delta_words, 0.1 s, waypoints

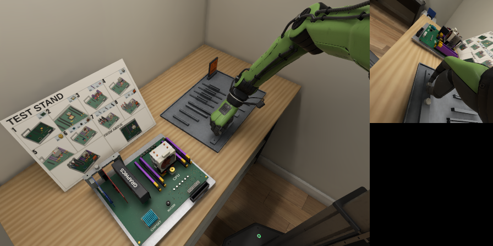R 140 702 519, -2 100 2, -81 -1 -59, 2, tips 16 35 123, 17 60 124, 7 44 70, -10 41 62. Base. Camera 730, 0 78 63, 100 0 0

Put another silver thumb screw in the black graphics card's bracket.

R up 4 tipaway 0 close 2t500506498i501493498m500500495r500500496 B500500500
